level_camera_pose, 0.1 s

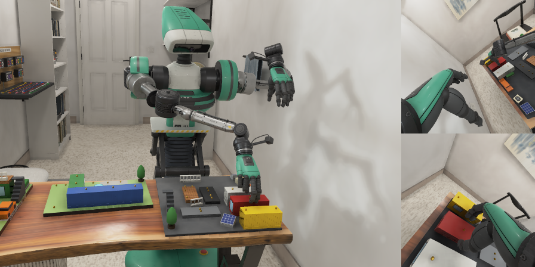R 197 499 1102, 1 100 3, 19 3 -98, 58, tips 15 10 125, 24 83 125, 6 83 125, -10 40 66, -22 39 60. L 308 211 1375, -1 100 0, -18 0 98, 96, tips 15 12 123, 21 -106 124, 4 -106 125, -13 -107 122, -28 -104 102. Base. Camera 1336, 1 25 97, 100 -5 0
R549625526501600503519503402058t500500500i500500500m500500500r500500500l500500500 L577553594499600500482500598096t500500500i500500500m500500500r500500500l500500500 B500500500

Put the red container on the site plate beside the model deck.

R549625526501600502519502402058
